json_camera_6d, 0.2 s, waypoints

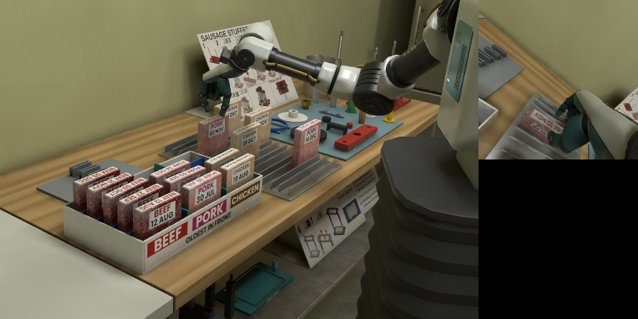R -64 -131 1569, -6 92 39, -82 -27 51, 19, tips 15 23 124, 15 70 126, 7 44 74, -10 40 66, -22 39 60. Base. Camera 638, 6 -92 -39
{"arm": {"position": [-0.064, -0.131, 1.569], "rotation": [-0.571, 0.287, -0.769, -0.819, -0.268, 0.508], "gripper": 0.019, "thumb": [0.015, 0.023, 0.124], "index": [0.015, 0.070, 0.126], "middle": [0.007, 0.044, 0.074], "ring": [-0.010, 0.040, 0.066], "little": [-0.022, 0.039, 0.060]}, "base": [0.000, 0.000, 0.000]}

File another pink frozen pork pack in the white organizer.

{"arm": {"position": [-0.065, -0.113, 1.577], "rotation": [-0.571, 0.286, -0.769, -0.818, -0.269, 0.508], "gripper": 0.013, "thumb": [0.015, 0.028, 0.124], "index": [0.015, 0.065, 0.126], "middle": [0.007, 0.044, 0.074], "ring": [-0.010, 0.040, 0.066], "little": [-0.022, 0.039, 0.060]}, "base": [0.000, 0.000, 0.000]}
